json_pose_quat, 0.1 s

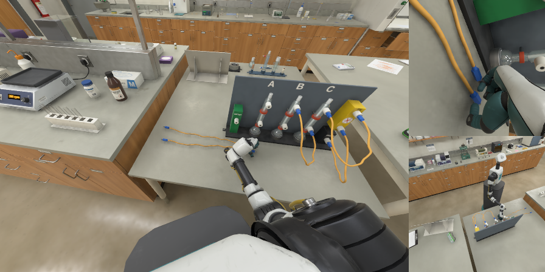R 416 -468 6, -27 -49 -83, 87 -49 0, 14, tips 17 26 106, 17 68 108, 7 44 74, -10 40 66, -22 39 59. Base. Head -19 49. Camera 76 -30 708, 61 -22 -77, -33 -94 1
{"arm": {"position": [0.416, -0.468, 0.006], "rotation": [0.147, 0.824, 0.485, -0.253], "gripper": 0.014, "thumb": [0.017, 0.026, 0.106], "index": [0.017, 0.068, 0.108], "middle": [0.007, 0.044, 0.074], "ring": [-0.010, 0.040, 0.066], "little": [-0.022, 0.039, 0.059]}, "base": [0.000, 0.000, 0.000], "head": [-0.336, 0.849]}

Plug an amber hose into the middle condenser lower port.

{"arm": {"position": [0.410, -0.464, 0.007], "thumb": [0.017, 0.027, 0.106], "ring": [-0.010, 0.041, 0.065], "little": [-0.021, 0.039, 0.059]}, "head": [-0.338, 0.849]}
